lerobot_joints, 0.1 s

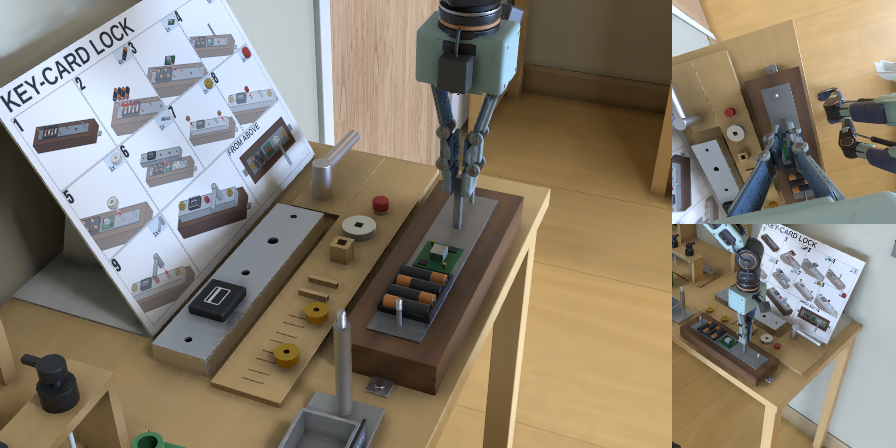R joints 14 35 -39 111 31 44 31, 354 -319 112, 0 0 -100, -98 20 0, 8. Torso joints 367. Base. Camera 282 591 668, 19 -80 -56, -98 -21 -3
{"j1.pos": 13.8, "j2.pos": 35.0, "j3.pos": -38.8, "j4.pos": 111.4, "j5.pos": 31.3, "j6.pos": 44.3, "j7.pos": 31.1, "grip.pos": 6, "t1.pos": 367.4, "forward.pos": 0.0, "left.pos": 0.0, "turn_left.pos": 0.0}

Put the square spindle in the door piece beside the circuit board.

{"j1.pos": 14.4, "j2.pos": 35.8, "j3.pos": -38.1, "j4.pos": 111.5, "j5.pos": 32.0, "j6.pos": 43.4, "j7.pos": 30.6, "grip.pos": 0, "t1.pos": 367.4, "forward.pos": 0.0, "left.pos": 0.0, "turn_left.pos": 0.0}
